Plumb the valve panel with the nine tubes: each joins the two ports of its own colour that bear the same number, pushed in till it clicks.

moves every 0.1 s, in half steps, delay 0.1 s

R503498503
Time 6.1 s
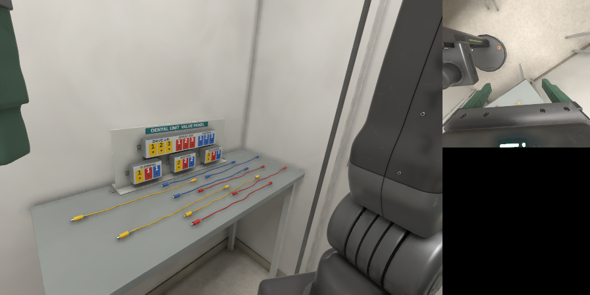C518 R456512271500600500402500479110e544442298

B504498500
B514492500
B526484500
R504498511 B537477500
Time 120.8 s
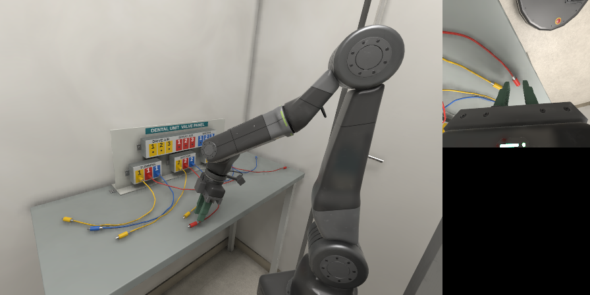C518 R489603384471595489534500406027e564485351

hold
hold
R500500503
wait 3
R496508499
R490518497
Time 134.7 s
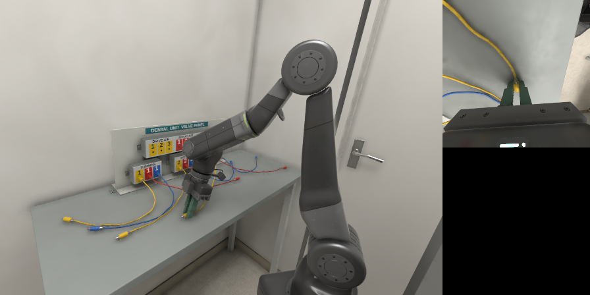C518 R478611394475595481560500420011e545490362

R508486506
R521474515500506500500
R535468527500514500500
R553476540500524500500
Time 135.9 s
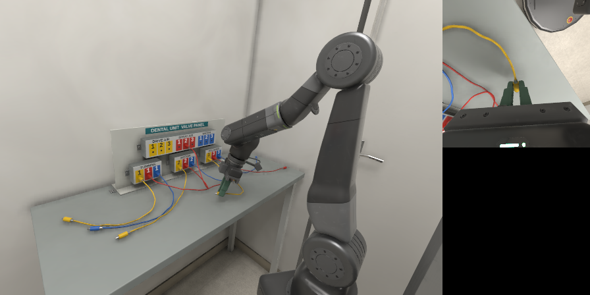C518 R507599419469595498505500400011e564486359

R461438540501534498500
R441440539500534500500
R431444538500534500500
R424450538500534500500
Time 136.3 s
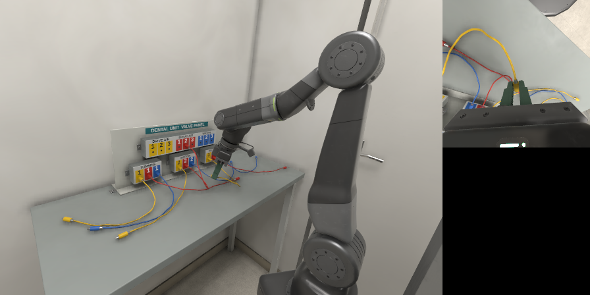C518 R495586428470595506479500402011e562486359

R421456538500536503500
R420464539500536503500
R418470541500536500500
R415472541500536500500
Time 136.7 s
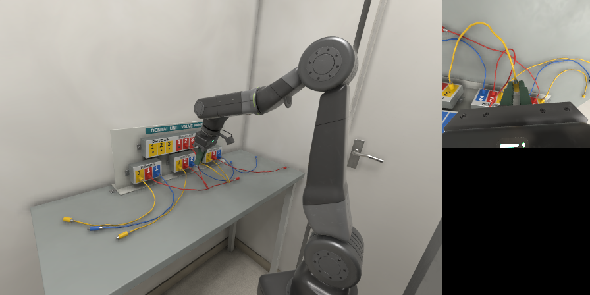C518 R477578437473595514454500411011e551489365

R417472540502536501500
R424474538502534501500
R431480536502530501500
R446494533500520503500
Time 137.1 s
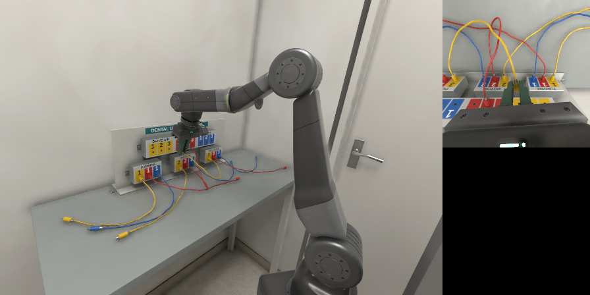C518 R460572446478595521433501426011e538494372

R465504526500510503500
R481508516500506500500
R491506508500502500500
hold
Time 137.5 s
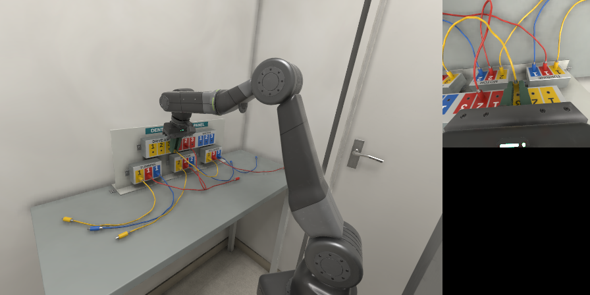C518 R454574450479595522429500430011e532498375

hold
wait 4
R503498497
hold
hold
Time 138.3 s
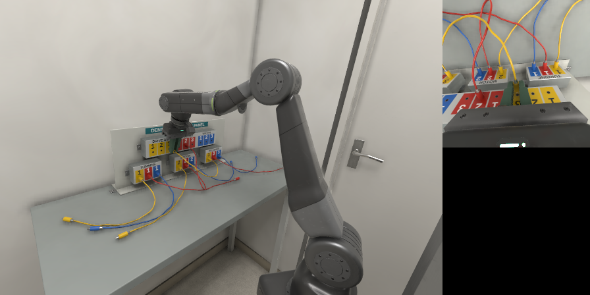C518 R454574450478595522429500430011e532498375

hold
R497498503
R494498508
R491498511
R490496512
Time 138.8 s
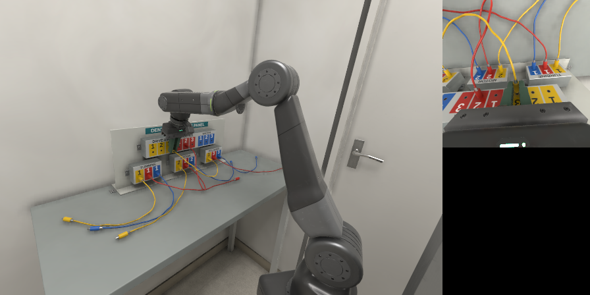C518 R452574452478595522429500430011e531499376

R488498514503500503500
R483498517506500505500
R478498523508500506500
R473498529508500509500
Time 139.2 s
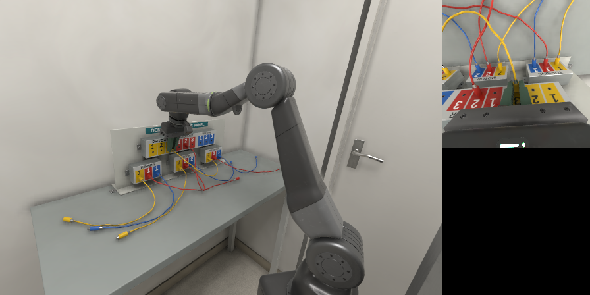C518 R451574453479595522429501430011e528501378

R475498526
R478498523
R487498515505500507500
R496498505505500504500
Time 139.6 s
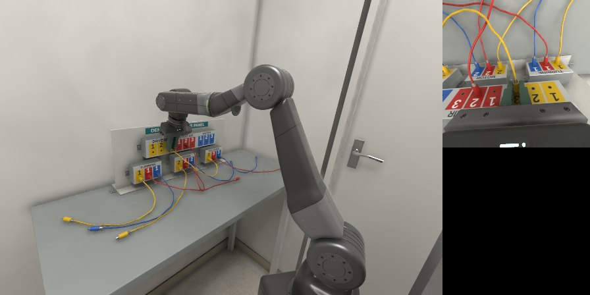C518 R450574453478595522429500430011e528501378

R501498498503500503500
R504498495502500501500
R505498497
hold
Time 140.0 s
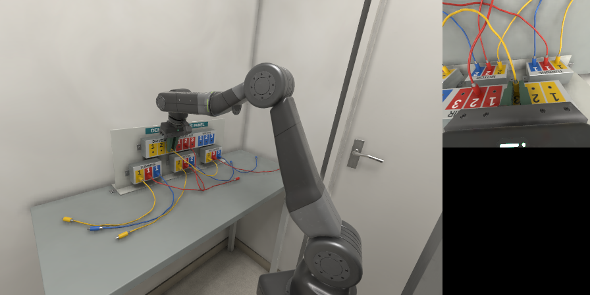C518 R450574453478595523429500430011e529500377

hold
R505498497500500500513
hold
hold
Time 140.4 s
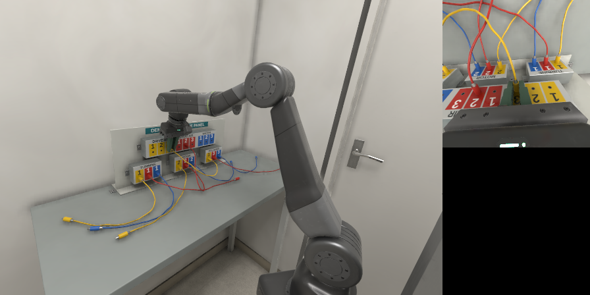C518 R450574453478595523429500430011e529500377

hold
R503496497
hold
R503494497
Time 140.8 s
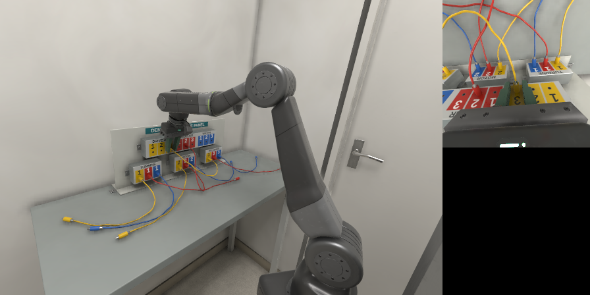C518 R451574453478595523429500430024e530500377

R505486497
R509474492
R514460486
R524452484500504500500
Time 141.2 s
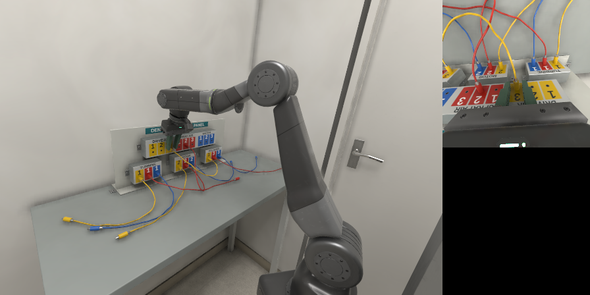C518 R452569451478595523429500430024e532498375

R534454487500510500500
R549472494500518500503
R563492503500526500500
R570506510498534499500
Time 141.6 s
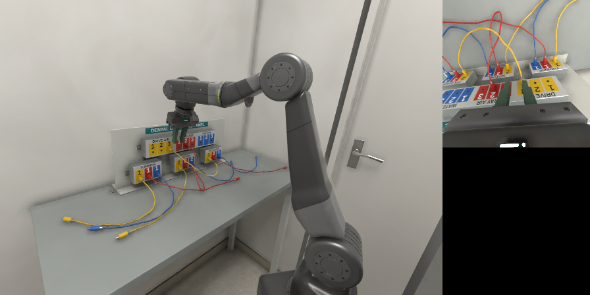C518 R462563450481595525420500439024e539494372

R572512514500538500500
R571514515500538500500
R574514515500538500500
R574516515500538500500
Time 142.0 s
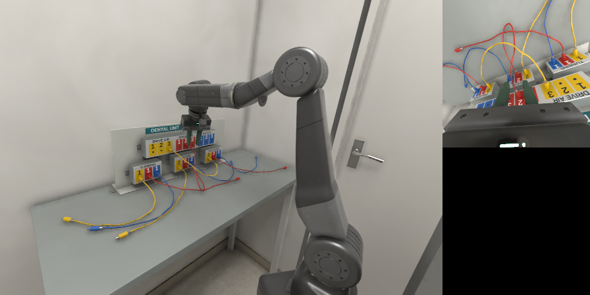C518 R478566453489595529406500465027e545491370

R574520515500538500500
R574526515500538500500
R572536517500538500500
R571548515500538500500
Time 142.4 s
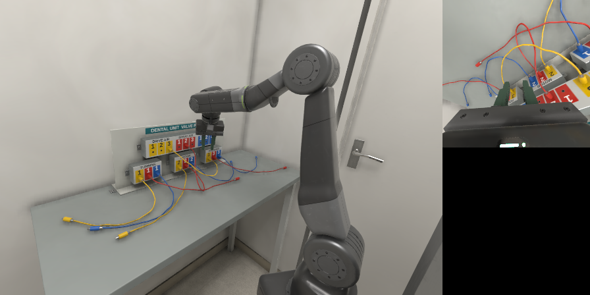C518 R493573457497595531400499493027e550490370

R572554514500538500500
R572558514500538500500
R574558515501538498500
R572558517501538498500
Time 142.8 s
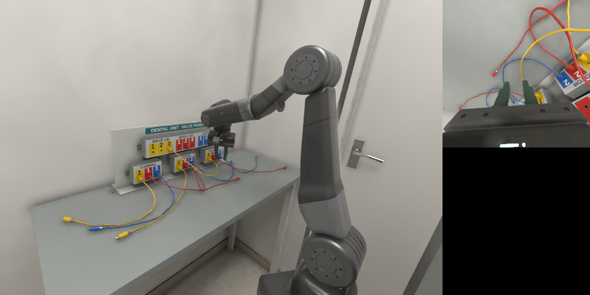C518 R509585460507595530403500522027e551491373

R571558515500538500500
R566558514500534500500
R557556514500528500500
R541546511500520500500
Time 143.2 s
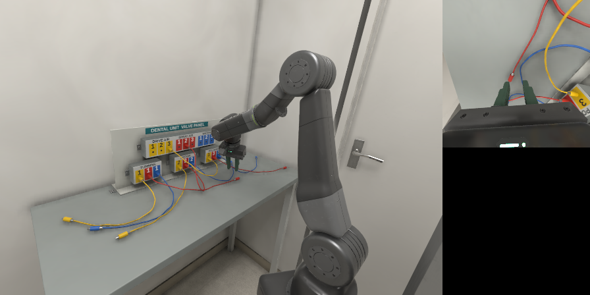C518 R523599464514595528411500546027e550493379

R522530508
R510516503500502500500
hold
hold
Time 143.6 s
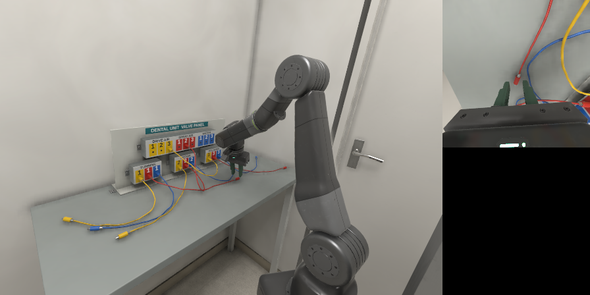C518 R526603465515595527414500550027e549494382

hold
hold
hold
R498498499
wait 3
R503510503
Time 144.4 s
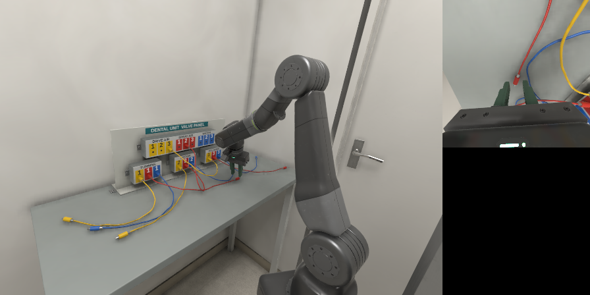C518 R526603465515595527413500550027e549494382

R503520505
R504526508
R505528510
R505524507
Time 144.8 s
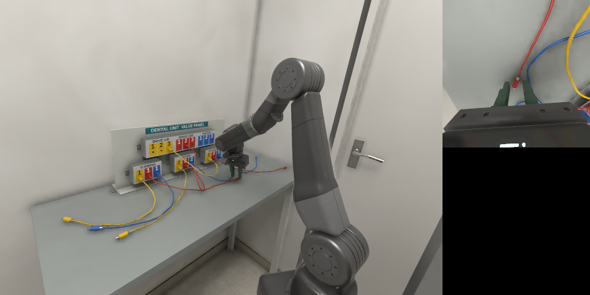C518 R526608467515595527413500550027e547496386

R506518502
hold
hold
R503502500500500500473
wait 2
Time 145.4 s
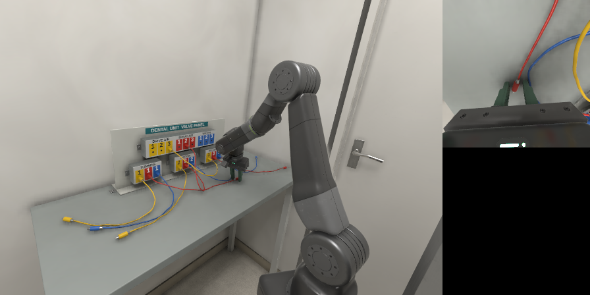C518 R527611468515595527413500550027e546497387

hold
R500502500
hold
hold
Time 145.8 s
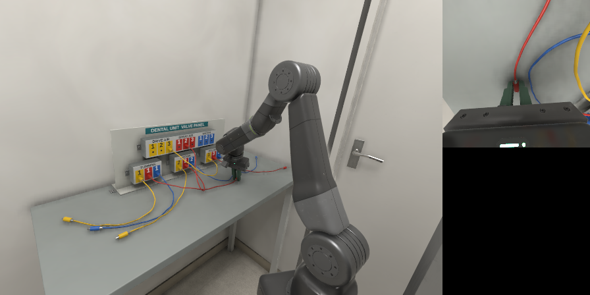C518 R527611468515595527413500550011e547497387

hold
R500494497
R498486493
R498474475500494500500
R496470455500488500500
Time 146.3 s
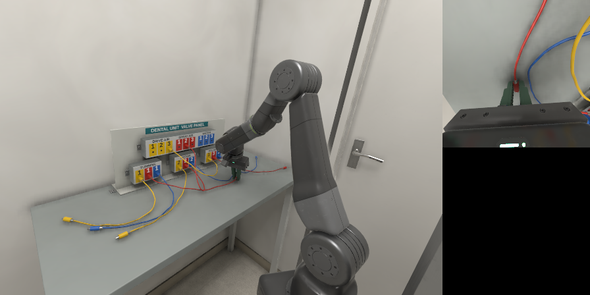C518 R526608466515595527413500548011e548495384

R496474431500478500500
R494484411500470500500
R490492403500466500500
R485496401500466500500
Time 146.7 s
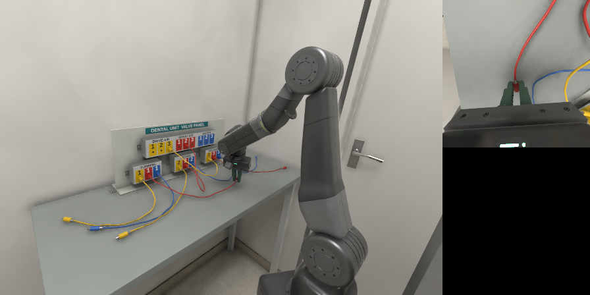C518 R524604448509595530404500529011e554489370

R478494405498466499500
R470486415497464500500
R460468435499464502500
R452450457499464502500
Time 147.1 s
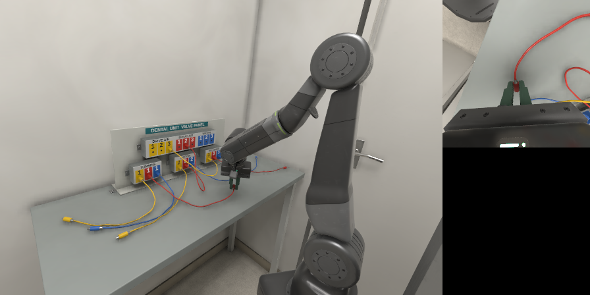C518 R518601430501595532400500503011e562486358

R442440485499466502500
R436436511500466500500
R432436531500468500500
R430440540500470500500
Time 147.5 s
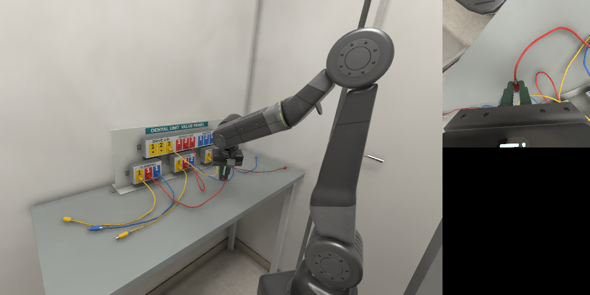C518 R504587431493595530403500477011e563485355

R431444544500470500500
R432446547500470500500
R429452550500470500500
R426456550500470500500
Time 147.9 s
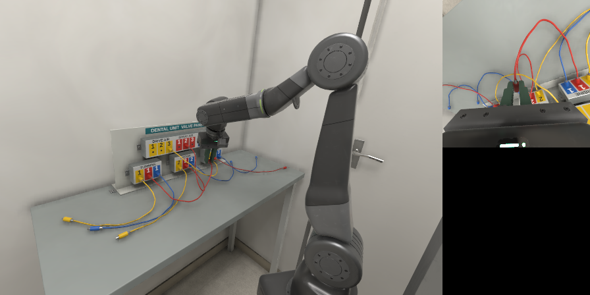C518 R488575441487595528410500456011e555487362

R423462550500468500500
R425470549502468501500
R430488548500470503500
R438504545500476503500
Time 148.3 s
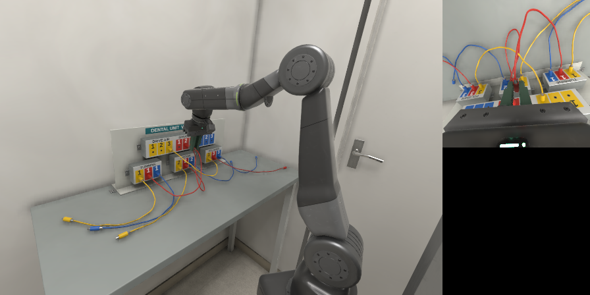C518 R472570452480595524423500436011e544492371

R452518535500484500500
R467522524500490500500
R481516516502496501500
R492508509
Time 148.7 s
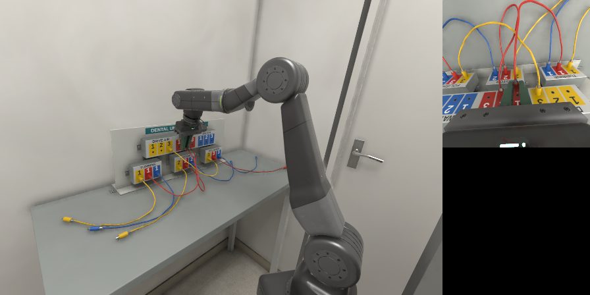C518 R463574459479595522429500430011e536497378

hold
R502500501
hold
hold
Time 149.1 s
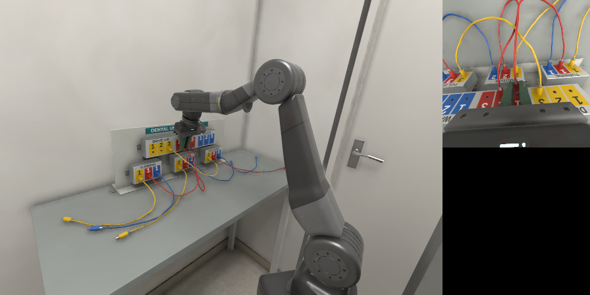C518 R463575459478595522429500430011e535498379

hold
hold
R505496497
hold
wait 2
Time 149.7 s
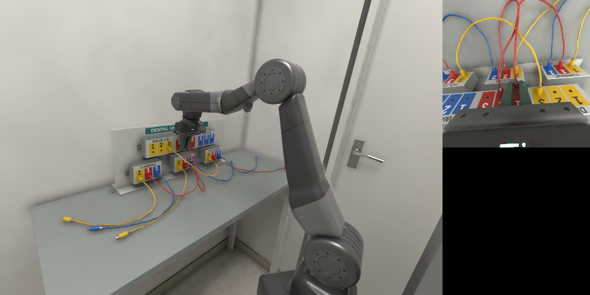C518 R463574459478595522429500430011e536497378

R497498503
R492496506
R491496508
R492498509
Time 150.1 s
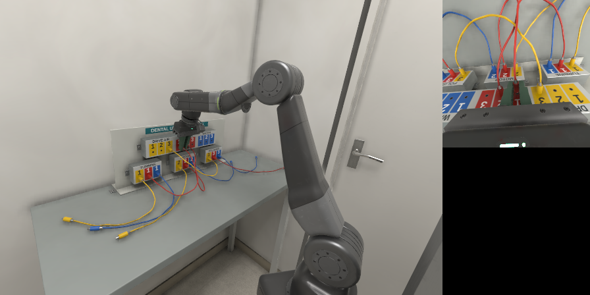C518 R461574460478595522429500430011e534498380

R490498512503500503500
R485496518505500504500
R478496523505500507500
R473496529508500509500
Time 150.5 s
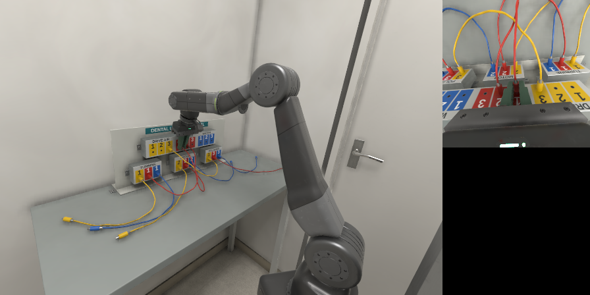C518 R460574462478595522429500430011e532500382

R478496523
hold
R488496514506500505500
R498496506505500504500
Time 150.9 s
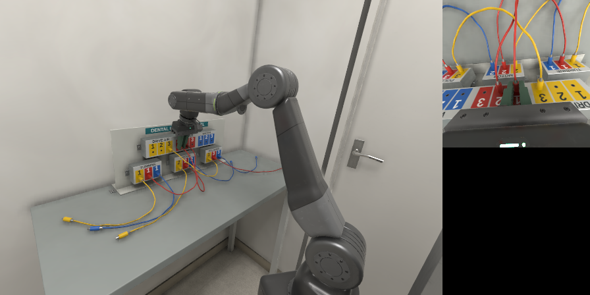C518 R460574462478595522429500430011e532501382

R503496500503500503500
R507496495502500501500
R507496495
hold
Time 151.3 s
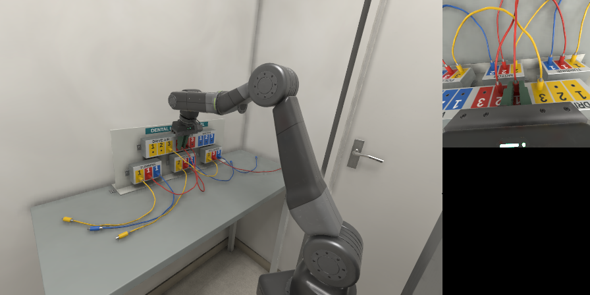C518 R460574462478595522429500430011e533499381

hold
R507496495500500500513
hold
R507496495
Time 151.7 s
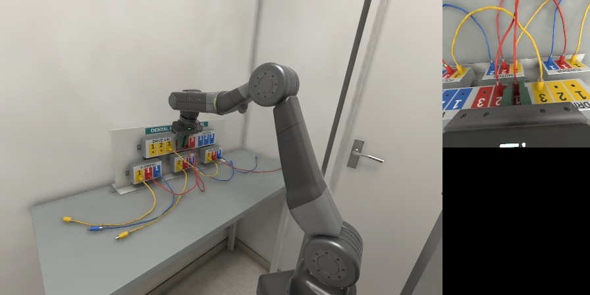C518 R460574462478595522429500430018e533499381

hold
hold
hold
R503494497
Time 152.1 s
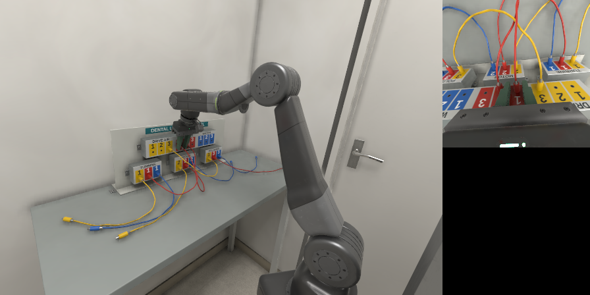C518 R460574462478595522429500430024e533499381

R507486495
R509472492
R514458486
R527452481500502500500
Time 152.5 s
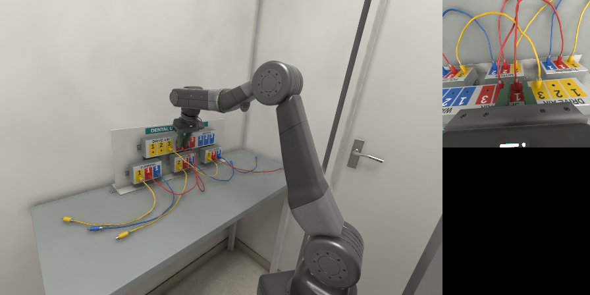C518 R462569460478595522429500430024e535497379

R545458481500508500500
R565476485500514500503
R583500489500522500500
R596516498500526500500
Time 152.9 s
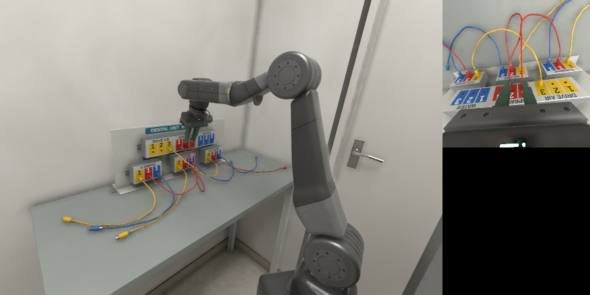C518 R475564457480595524422500437024e545492373

R600524509500528500500
R599526519500530500500
R597528527498530499500
R595526536498530499500
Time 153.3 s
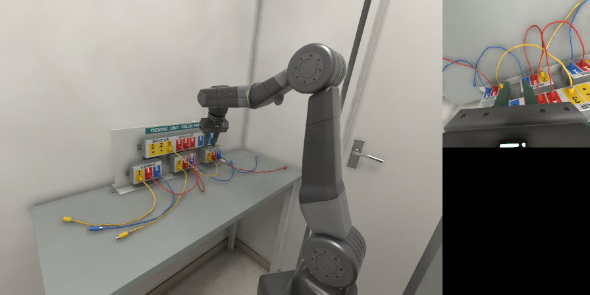C518 R496570461486595528410500456027e554489370

R594526540501528498500
R593526542501528498500
R592524543500528500500
R592526543500528500500
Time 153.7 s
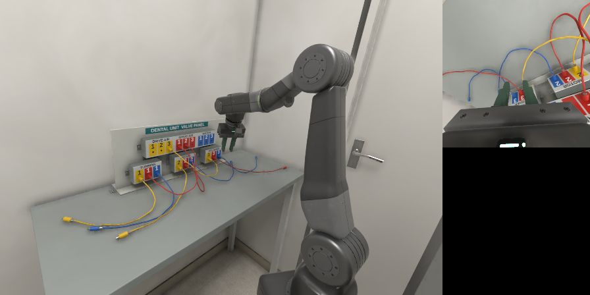C518 R516576470492595530403500476027e557489373

R592526543501528498500
R590524542501528498500
R592524543500528500500
R592524543500528500500
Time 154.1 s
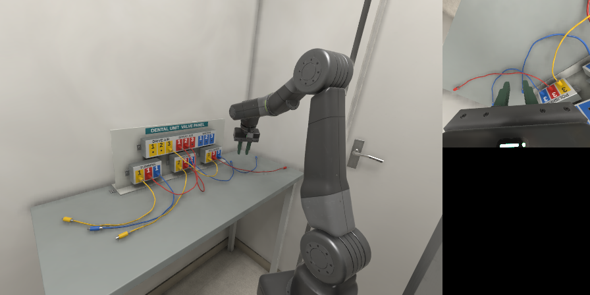C518 R536582480499595531400500497027e560491379

R592526543501528498500
R590524542501528498500
R590524542500530500500
R592524543500528500500
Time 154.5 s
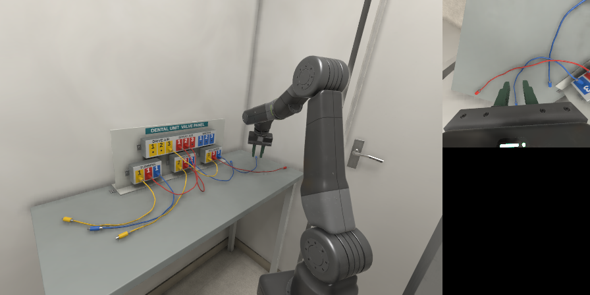C518 R556587490506595530402500519027e563494388

R592526543501528498500
R590526545501528498500
R589524544500528500500
R590524542500528500500
